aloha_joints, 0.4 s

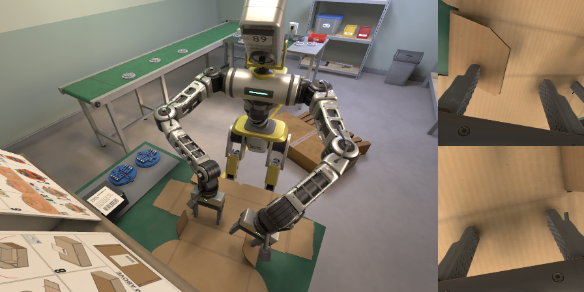R joints 80 20 -94 79 71 -75 63, 533 -70 17, 21 0 -98, -1 -100 0, 79. L joints 79 20 -82 53 101 -74 29, 582 78 62, 0 -42 -91, -1 -91 42, 70. Torso joints 405. Base. Camera 906 131 730, -70 -27 -66, -34 94 -3
[1.380, 0.348, -1.430, 0.930, 1.759, -1.298, 0.503, 0.64, 1.400, 0.351, -1.648, 1.385, 1.244, -1.308, 1.100, 0.72, 0.405, 0.000, 0.000, 0.000]

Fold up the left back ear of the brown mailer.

[1.340, 0.284, -1.445, 0.858, 1.750, -1.252, 0.480, 0.64, 1.385, 0.343, -1.657, 1.367, 1.241, -1.296, 1.093, 0.73, 0.405, 0.000, 0.000, 0.000]
